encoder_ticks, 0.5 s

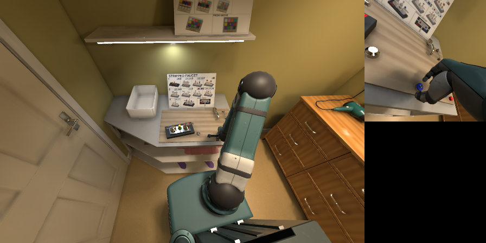R joints 31 40 137 -36 0, 424 -205 34, 1 -1 -100, 85 -52 2, 19, tips 15 23 124, 16 71 125, 6 43 75. Torso joints 655. Base. Head -12 52. Camera 14 157 821, 61 -13 -78, -21 -98 0
2406,2509,3609,1643,2047,19,15,23,124,16,71,125,6,43,75,655,0,0,2048,1910,2635

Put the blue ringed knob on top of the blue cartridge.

2406,2539,3598,1622,2047,20,15,23,124,14,72,126,6,43,75,655,0,0,2048,1910,2635
